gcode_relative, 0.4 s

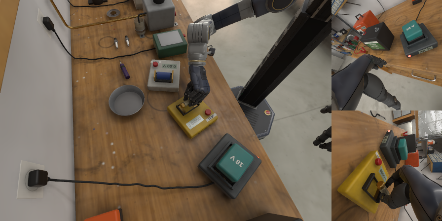R 553 -336 77, 52 -25 -82, 43 90 0, 6, tips 16 31 124, 16 60 125, 7 45 63, -10 43 56, -22 42 51. L 496 56 173, 0 0 -100, -100 0 0, 96, tips 15 12 123, 21 -106 124, 4 -106 125, -13 -107 122, -28 -104 102. Camera 873 -252 627, -39 -23 -89, -49 87 -1

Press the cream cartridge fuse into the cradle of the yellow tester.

T1 G91 G1 X-1.5 Y0.6 Z-0.9 A0.0 B0.0 C0.0 S0.0
